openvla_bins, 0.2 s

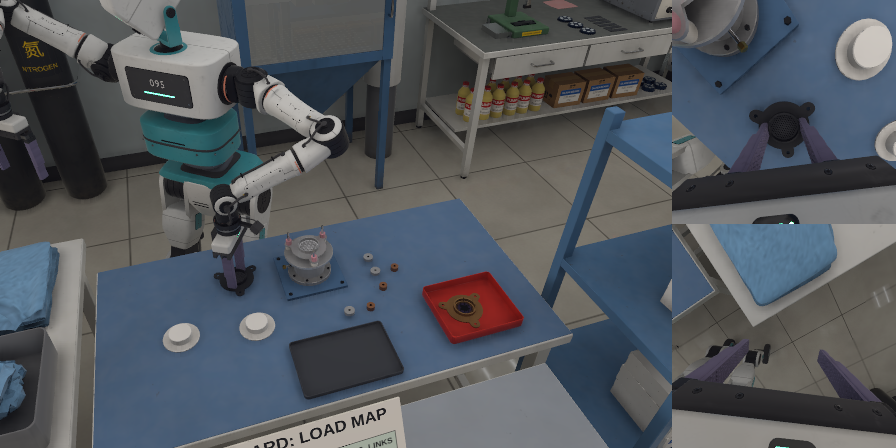R -876 -153 1515, 0 77 63, -94 -22 27, 128. L -273 141 1480, 0 77 63, -21 62 -76, 56. Base. Camera 1068, 0 -77 -63

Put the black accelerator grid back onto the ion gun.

128 128 128 128 128 128 255 128 109 112 128 128 128 93 128 128 128
